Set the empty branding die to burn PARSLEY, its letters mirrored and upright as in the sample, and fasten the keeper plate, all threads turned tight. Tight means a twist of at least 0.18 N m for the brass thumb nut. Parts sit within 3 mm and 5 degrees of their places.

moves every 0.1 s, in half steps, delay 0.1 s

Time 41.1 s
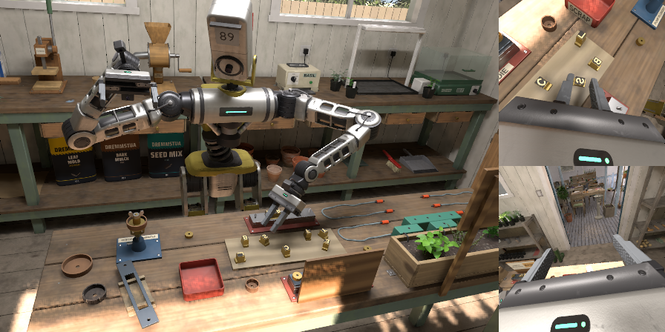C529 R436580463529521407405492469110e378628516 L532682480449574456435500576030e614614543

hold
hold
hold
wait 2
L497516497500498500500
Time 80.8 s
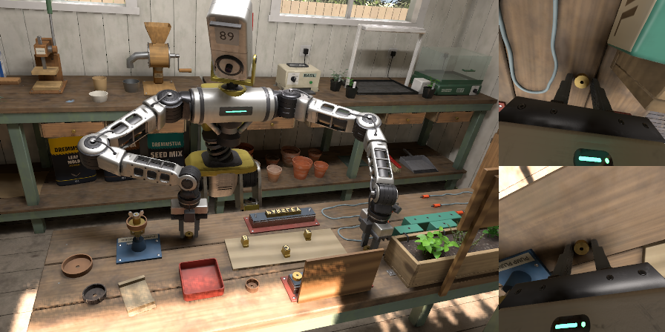C529 R469698484500600500599500516034e399631493 L616697479500600500528500404025e616617547

L500500500
hold
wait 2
R502472500500498500500 L498472501
R510442502500494500500 L492442508
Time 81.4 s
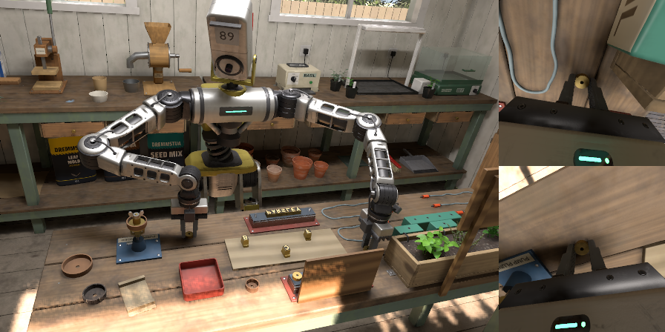C529 R469697484500600500599500516025e399631493 L616697479500600500528500404025e616617547

R536424512500480500500 L471422526
R566420524500462502500 L450420548
R591434533500446502500 L431436566500498500500
R606456539500436500500 L416456577
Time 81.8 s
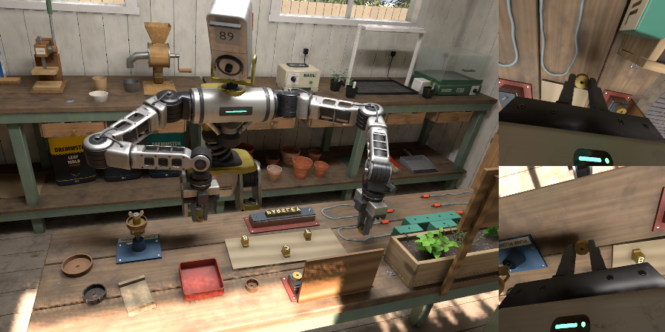C529 R480681488500600499593500536025e405627487 L608680487500600499528499404025e619610555

R615474543502432500500 L409474584e512486546
R617486544500432500500 L406486585
R617500544500430498500 L408500587
R614510541500432498500 L411510584502498500500
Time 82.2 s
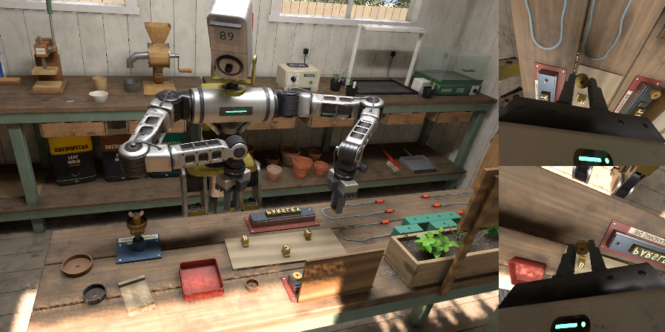C529 R505676497499600500563501578025e433626478 L588675505501600499529499404025e622607566

R593524534500446498500 L425524569
R566536524500462498500 L446536549
R536534512500478498500 L469534528501500502500
R513524505 L487524511
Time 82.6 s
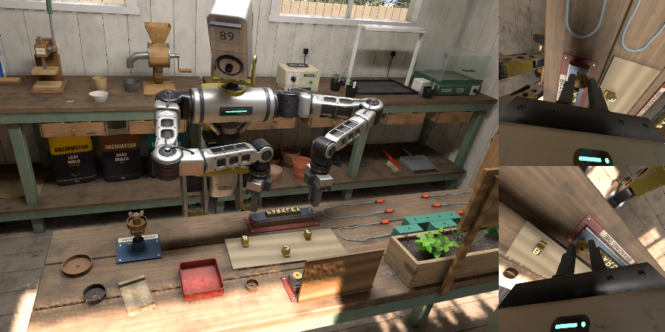C529 R523681504499600500530500595025e455628478 L573681518501600500530499405025e623609568

R502514500 L498514501
L500506500
L500502500
R500500500
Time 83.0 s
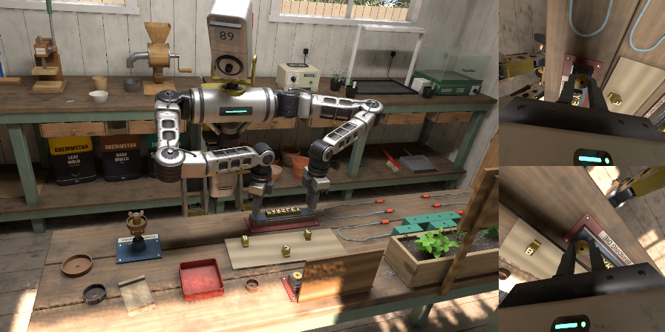C529 R524684505500600500529500596025e456629479 L572684519500600500530500405025e623611567

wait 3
R500502500 L500502500
R498506501 L500506500
R498510501 L500508500e500496498
R498510500 L500510500e499496496
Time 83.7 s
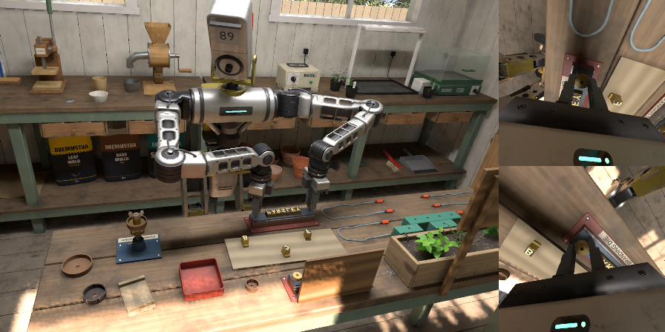C529 R523685505500600500529500596025e456630479 L572684519500600500530500405025e623611567

R500510500 L500510500
R500510500 L500510500
R500508500
L500502500
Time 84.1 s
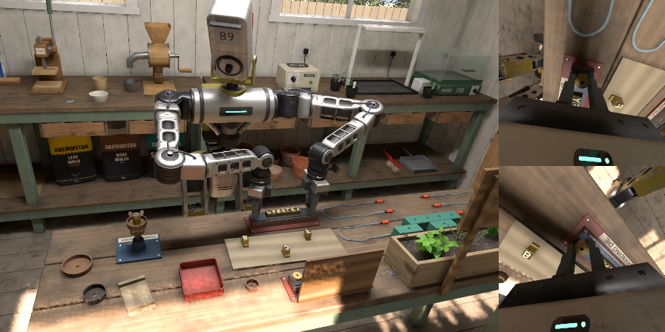C529 R523687505500600500529500596025e456631479 L572687519500600500530500405025e622611566

L500500500
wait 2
R500502500500516500500
R500502500500536500500
R500502500500566500500
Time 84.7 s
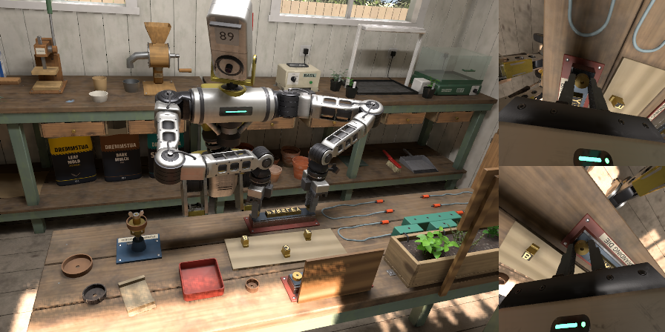C529 R523687505500600500533500594025e456631479 L572687518500600500530500405025e622611566

R500502500500592500500 L500500500500502500500
R500502500500606500500 L500500500500516500500
R500502500500608500500e496526507 L500500500500534500500
R500502500500608500500 L500500500500564500500
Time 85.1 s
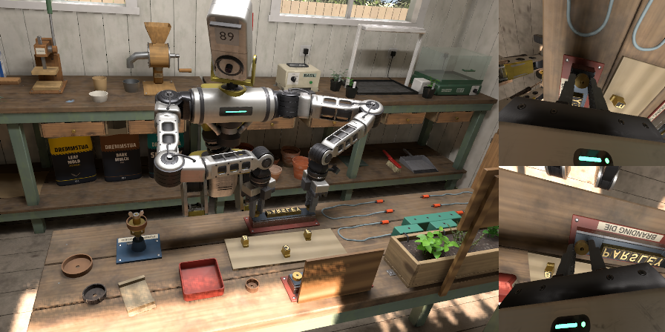C529 R523687505500600500582500557025e455634480 L572687519500600500525500403025e622611566

R500502500500608500500 L500500500500592500500
R500502500500608500500 L500500500500604500500e497494495
R500502500500608500500 L500500500500608500500
R500502500500608500500 L500500500500608500500
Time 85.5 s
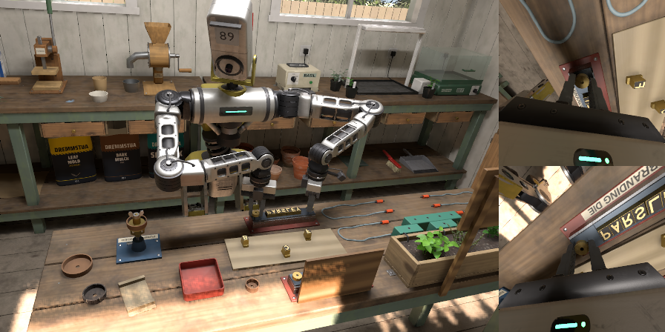C529 R523687505500600500598500480025e455639482 L572687519500600500464500407025e622610566

R500502500500608500500e499508504 L500500500500606500500e500494498
R498502500500608500500 L500500498500606500500
R498502500500608500500e500498500 L500500498500608500500
R498502500500608500500 L500500498500608500500
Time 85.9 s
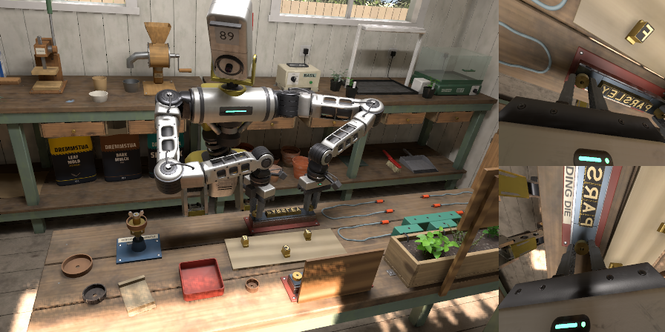C529 R523687505500600500552500415025e455642483 L572687519500600500407500462025e622609565

R498502500500608500500e500498498 L500500498500608500500e499494498
R498502500500608500500e500496498 L500500498500606500500
R498502500500606500500 L500500500500606500500
R498502500500606500500e500500500 L498500500500608500500
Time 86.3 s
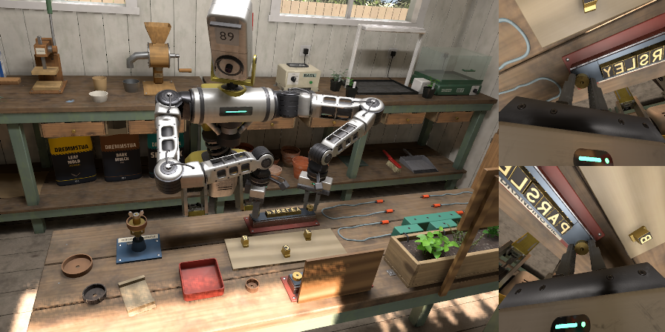C529 R523687505500600500473500404025e455642483 L572687519500600500409500542025e622608565

R500502500500608500500 L498500500500608500500
R500502500500608500500e500500500 L498500500500606502500e499492498
R500502500500606500500e500496498 L498500500500606500500
R500502500500606500500e500502500 L498500500500608500500
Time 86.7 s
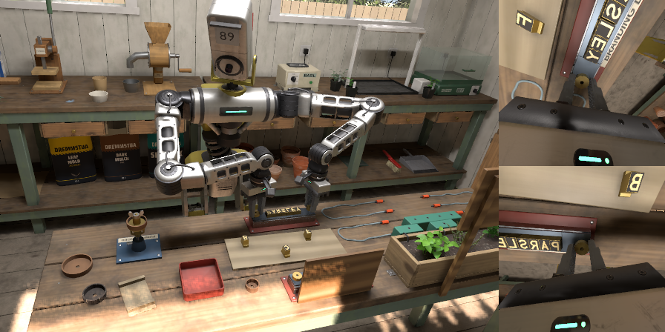C529 R523687505500600500411500454025e455642483 L573687519500600500468500595025e622607565

R500502500500608500500e500498500 L498500500500608502500
R500502500500608500500 L498500500500608500500
R500504500500608500500 L498500500502608500500e503508503
R500504500500608500500 L498500500502606500500
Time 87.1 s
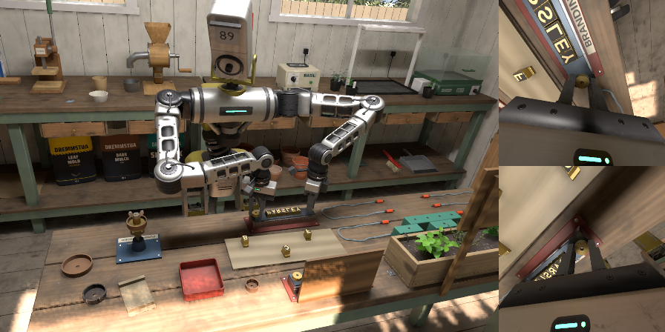C529 R523687505500600500405500532025e455642483 L573687518501600499547500588025e622606564

R500504500500600500500 L498500500500606500500
R500504500500562500500 L500502500500608500500
L500502500500608500500
L500502500500606500500e497492495
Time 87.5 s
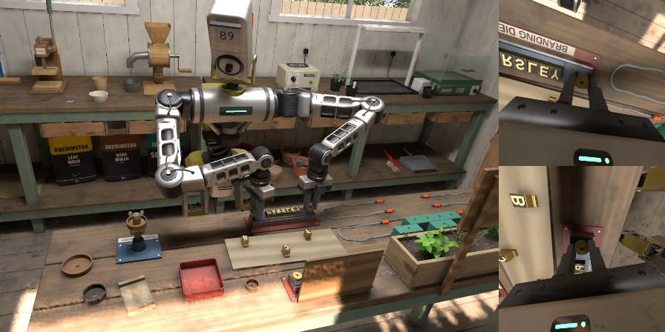C529 R523688505500600500446500584025e455647486 L572687518500600500597500526025e622607565

R500502500500500500500 L500502500500598500500
L500502500500562500500
L500500500500522500500
hold
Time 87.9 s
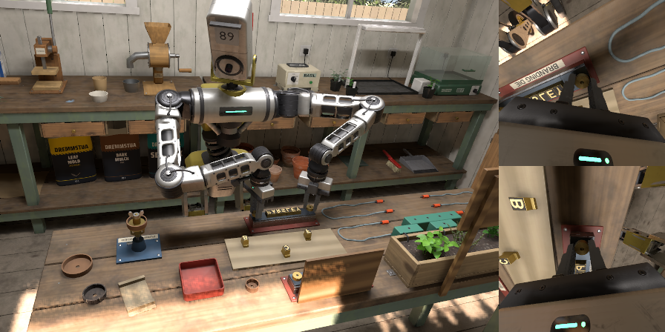C529 R523688505500600500448500585025e455648486 L572687518500600500592500460025e622606564

hold
R500500500500500500500
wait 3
R500500500500500500510 L500502500500484500510
R500500500500496500508 L500502500500464500508
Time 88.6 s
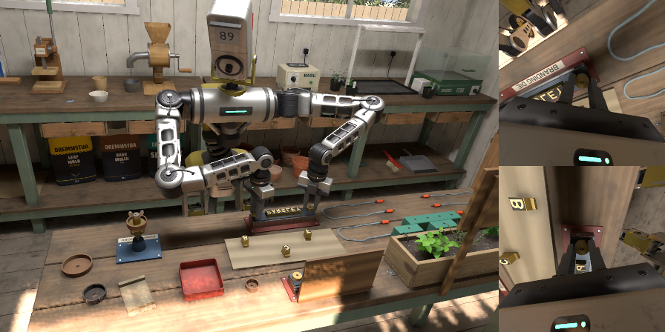C529 R523688505500600500448500585025e455648486 L572687518500600500592500461025e622606564

R500502500500482500500 L500502500500436500500
R500502500500466500500 L500500500500410500500
R500502500500438500500 L500500500500400500500e500502500
R500502500500412500500 L500500502500398500500
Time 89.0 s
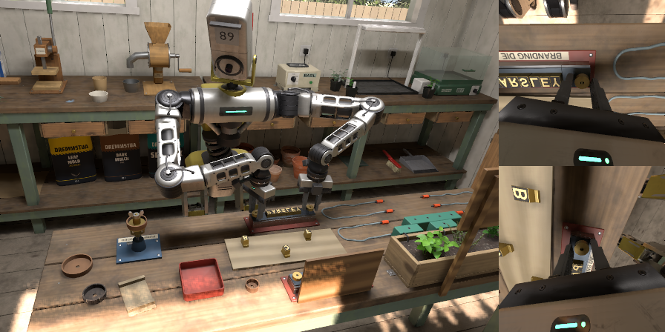C529 R523688505500600500432500573033e455647485 L572687518500600500599500514033e622608565

R500500500500400500500 L500500500500396500500
R500500500500398500500 L500500500502396500500e502500500
R500500500500398500500 L500500500500396500500
R500500500500398500500 L500500500500396500500
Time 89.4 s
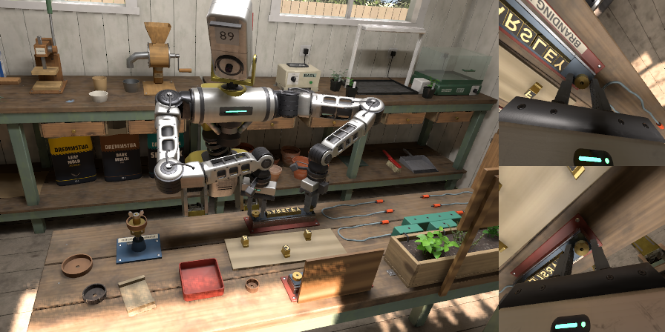C529 R523688505500600500400500497033e455640482 L572687518500600500552500586033e622608565

R500500500500398500500 L500502500500396500500
R500500500502398500500 L500500500500396500500e501500502
R500500500502398500500 L500500500500398500500
R500500500500398500500 L500500500500398500500
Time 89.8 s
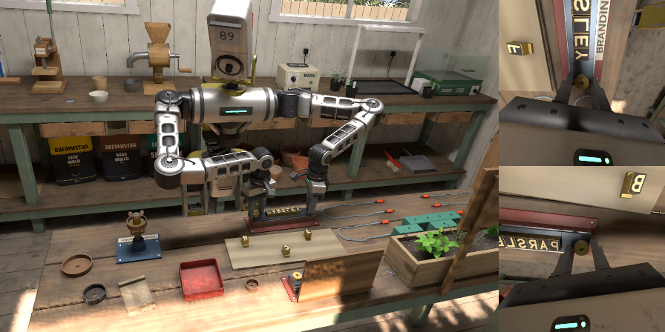C529 R523688505500600500424500435033e455636481 L572687519500600500485500599033e622609565

R500500500500398500500 L500500500500396500500
R500500500500398500500 L500500500500396500500e501500502
R500500500500398500500 L500500500500396500500
R500500500500398498500 L500500500500396500500
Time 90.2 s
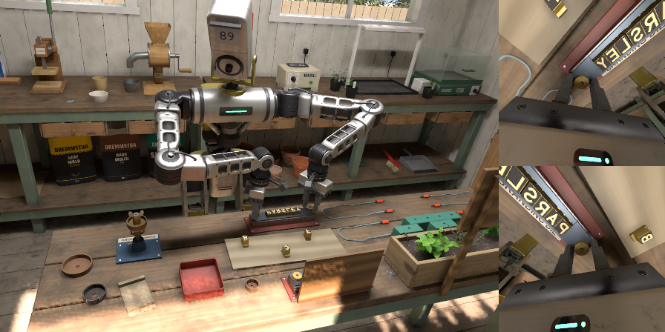C529 R523688505500600500491500400033e456632479 L572687519500600500420500559033e622610566

R500500500502398500500 L500502500500396500500
R500500500500398500500 L500500500500398500500
R500500500500398500500 L500500500500398498500e502498500
R500500500500398500500 L500500500500396498500
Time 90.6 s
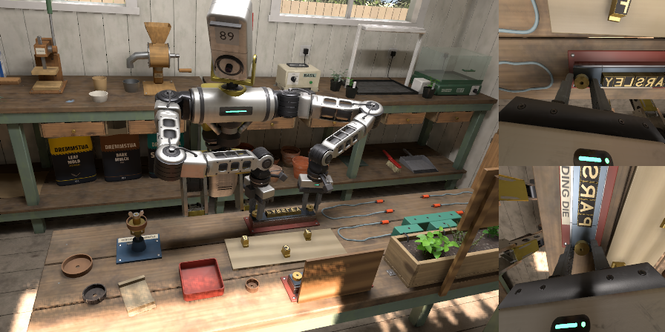C529 R523688505500600500564500423033e456628479 L572688519500600500401500485033e622612566

R500500500500398500500 L500500500500396500500
R502500500500398500500 L500502500500396500500
R500500500500398500500 L500500500500396500500e502502500
R500500500502398500500 L500500498500398500500
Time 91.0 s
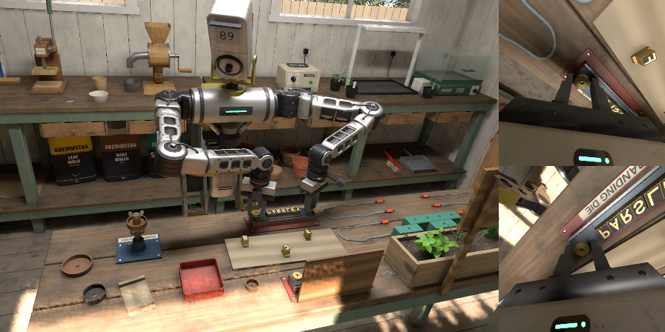C529 R523688505500600500600500490033e457624478 L572688519500600500441500419033e623613566

R500500500500398500500 L500500500500398500500
R500502500500398500500 L500502500500396500500e502502500
R500500500500398500500 L500500500500396500500
R500500500500398500500 L500500500500404500500
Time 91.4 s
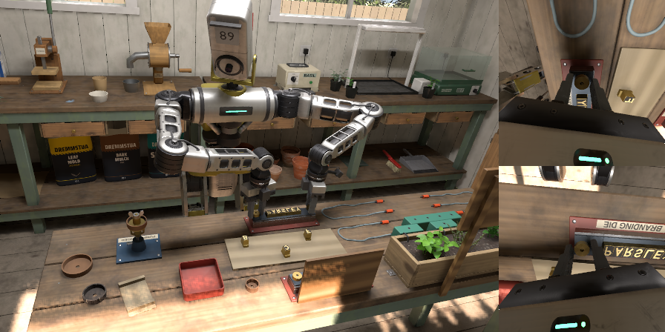C529 R523688505500600500578500563033e457622478 L572688518500600500516500401033e623613567

R500500500500398500500 L500500502500440500500
R500500500500404500500
R500500500500440500500
R500500500 L500500500500500500500
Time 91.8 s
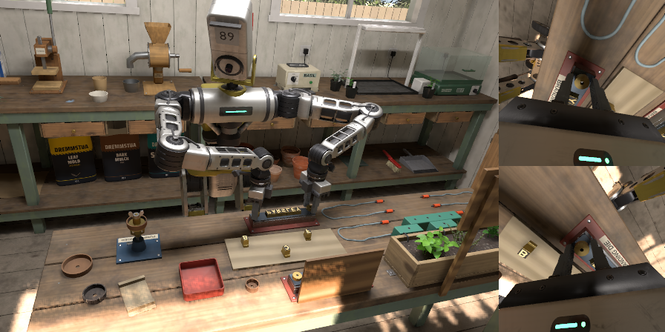C529 R523688505500600500517500598033e458619478 L572688519500600500550500413033e623614567

hold
hold
R500500498500516500467 L500500500500500500467
R500500498500534500500
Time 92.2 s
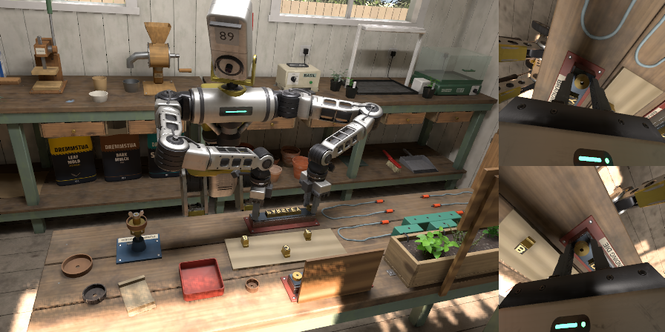C529 R523688505500600500515500599033e458619478 L572688519500600500550500413033e623614567

R498500500500564500500
R498500500500588500500 L500500500500502500500
R498500500500598500500 L500500500500516500500
R498500500500602500500 L500500500500534500500
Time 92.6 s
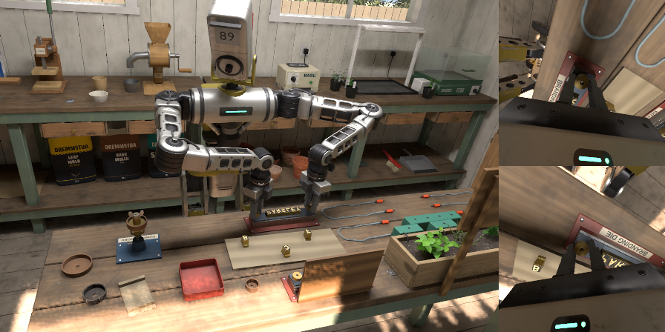C529 R523688505500600500563500577024e457621478 L572688519500600500548500412025e623614567

R498500500500602502500 L500500500500564500500e499494496
R498500500500600500500 L500500500500590500500
R500500500500600500500 L500500500500600500500
R498500500500602502500 L500502500500602500500e501494496
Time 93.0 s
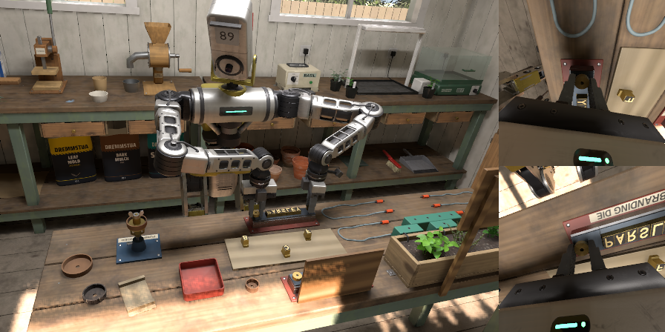C529 R523688505500600500599500511024e457623478 L572688519500600500496500400025e623613567

R498500500500602500500 L500502500500604500500
R498500500500602500500 L500502500500604500500
R500500500500600500500 L500502500500602500500
R500500500500600500500e500510502 L500502500500602500500e499492496
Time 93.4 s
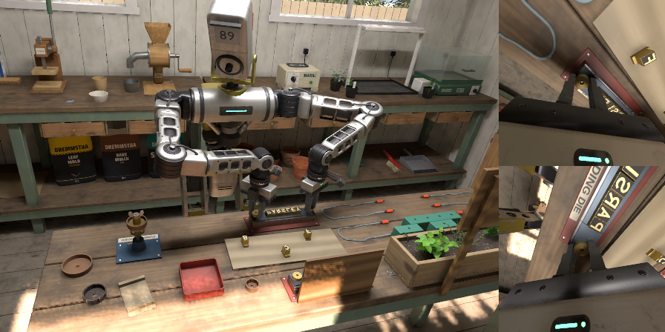C529 R523688505500600500579500439024e456626478 L572688519500600500427500432025e623612566

R500500500500602500500e497522503 L500502500500604500500
R498500500500602500500 L500502500500604500500
R498500500500600500500 L500502500500602500500
R498500500500600500500 L500502500500602500500e499494498
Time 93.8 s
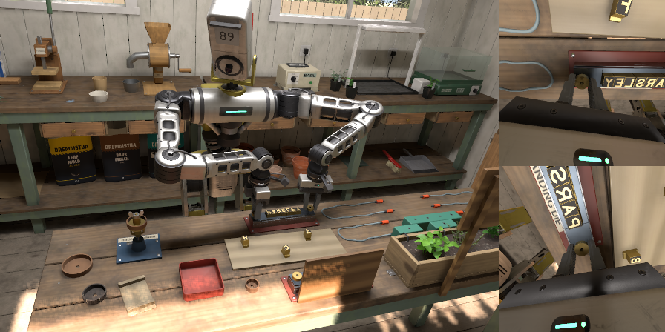C529 R523688505500600500514500401024e456630479 L572688519500600500400500503025e622611566

R500500500500602500500 L500502500500604500500
R500500500500602500500 L500502500500604500500
R498500500500602500500 L500502500500604500500e500494498
R498500500500600500500 L500502500500602500500
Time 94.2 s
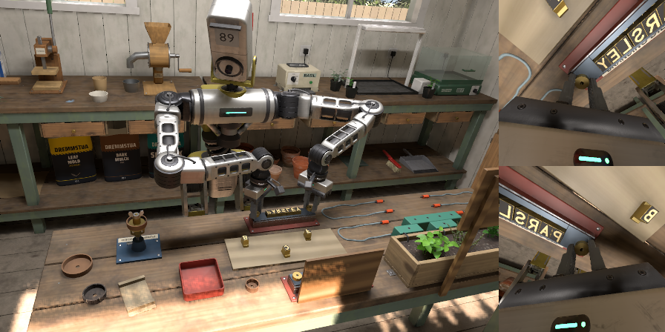C529 R523688505500600500441500419024e455635480 L572688519500600500432500573025e622611566

R498500500500600500500 L500502500500602500500
R500500500500602500500 L500502500500604500500e497494495
R500500500500602500500 L500502500500604500500
R500500500500600500500 L500502500500602500500
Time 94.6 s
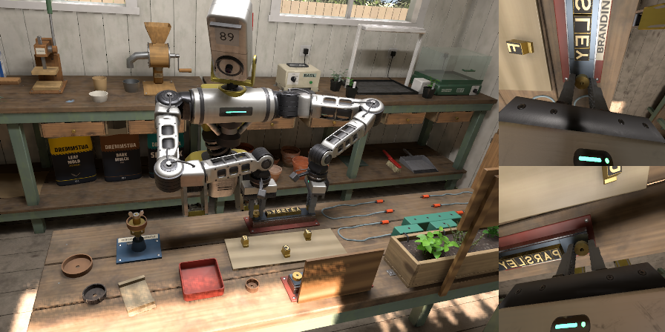C529 R523688505500600500401500483024e455639482 L572688519500600500503500600025e622609565

R498500500500600500500 L500502500500602500500
R498500500500602500500 L500502500500604500500e500492498
R498500500500602500500 L500502500500604500500
R498502500500594500500 L500502500500602500500
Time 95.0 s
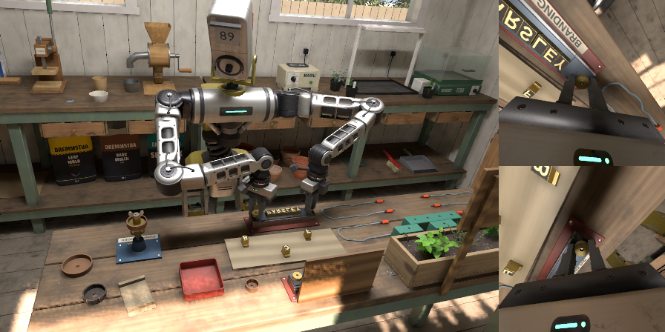C529 R523689505500600500417500556024e455644484 L572688518500600500573500568025e622608565

R498500500500558500500 L500502500500602500500
R498500500500520500500 L500502500500604500500e500494500
L500502500500604500500
L500502500500596500500
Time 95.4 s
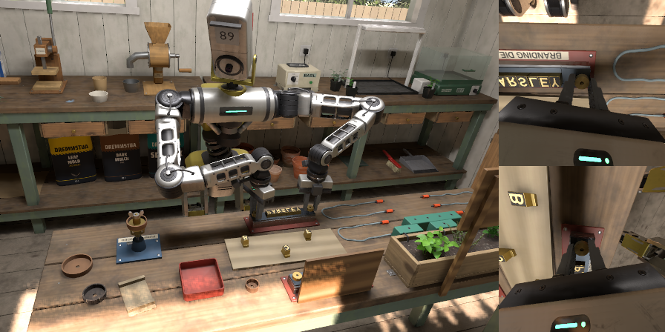C529 R523689505500600500443500582024e455648486 L572688518500600500599500487025e622607564

L500502500500558500500
L500502500500520500500
hold
hold
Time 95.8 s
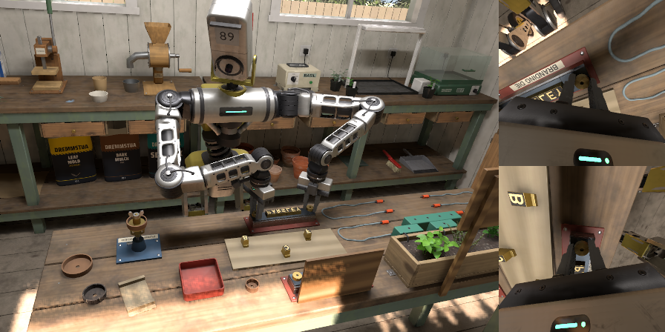C529 R523689505500600500443500582024e455648486 L572688518500600500592500461025e622607564

R498500500500498500510 L500502500500484500510
R498500500500496500508 L500502500500464500508
R500500500500484500500 L500500500500434500500e499498498
R502502500500466500500 L500500500500410500500
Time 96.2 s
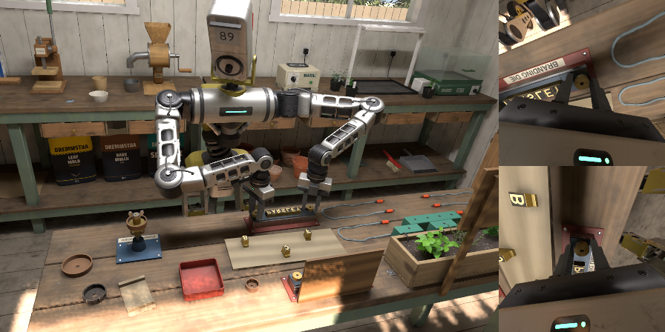C529 R523688505500600500441500580032e455648486 L572688519500600500598500479033e622607564

R500502500500436500500 L500500500500400500500
R500500500500412500500 L500500500500398500500
R500498500500402500500 L500498500500396500500e501500502
R500500500500400500500 L500500500500396500500
